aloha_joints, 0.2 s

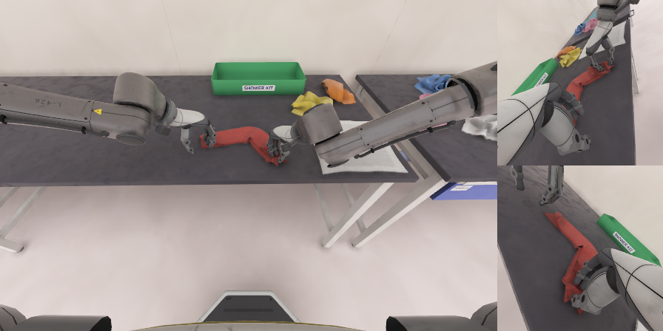R joints 97 59 -116 128 31 -42 93, 580 -97 17, 1 1 -100, 87 49 1, 18, tips 16 34 134, 25 68 135, 7 68 135, -12 69 131. L joints 92 73 -101 131 62 -34 45, 569 150 73, 0 0 -100, -67 74 0, 40, tips 14 -23 134, 25 -79 135, 6 -79 135, -11 -79 132. Torso joints 585. Base. Head 0 49. Camera 133 1 481, 66 0 -75, 0 -100 0
[1.613, 1.276, -1.768, 2.284, 1.078, -0.600, 0.783, 0.39, 0.014, -0.023, 0.134, 0.025, -0.079, 0.135, 0.006, -0.079, 0.135, -0.011, -0.079, 0.132, 1.687, 1.029, -2.031, 2.230, 0.542, -0.728, 1.617, 0.18, 0.016, 0.034, 0.134, 0.025, 0.068, 0.135, 0.007, 0.068, 0.135, -0.012, 0.069, 0.131, 0.585, 0.000, 0.000, 0.000, 0.001, 0.850]

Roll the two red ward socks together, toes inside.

[1.613, 1.276, -1.768, 2.284, 1.079, -0.599, 0.783, 0.39, 0.014, -0.022, 0.134, 0.025, -0.079, 0.135, 0.006, -0.079, 0.135, -0.011, -0.080, 0.132, 1.686, 1.020, -2.032, 2.222, 0.551, -0.726, 1.615, 0.11, 0.016, 0.037, 0.134, 0.025, 0.063, 0.135, 0.007, 0.063, 0.135, -0.012, 0.064, 0.131, 0.585, 0.000, 0.000, 0.000, 0.002, 0.849]
